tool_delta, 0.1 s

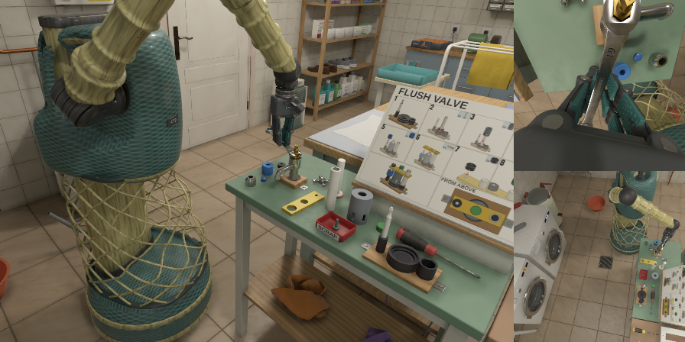R 101 466 1082, 0 100 0, -93 0 -37, 20. Camera 587, 2 48 88, 100 -3 0

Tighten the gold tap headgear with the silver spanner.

R500490500501501510490
